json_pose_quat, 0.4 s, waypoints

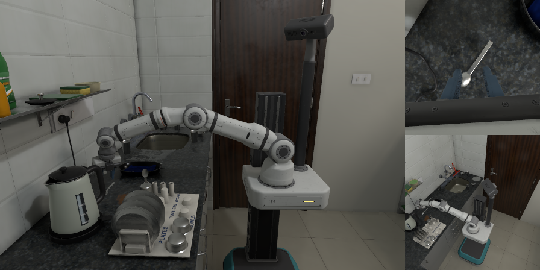R 85 -777 907, -27 -21 -94, -61 79 0, 36. Base. Camera 1129 -304 1419, -96 -3 -29, -3 100 -2
{"arm": {"position": [0.085, -0.777, 0.907], "rotation": [0.165, 0.317, -0.932, 0.059], "gripper": 0.036}, "base": [0.000, 0.000, 0.000]}

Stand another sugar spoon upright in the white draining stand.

{"arm": {"position": [0.079, -0.783, 0.854], "rotation": [0.164, 0.317, -0.932, 0.058]}}
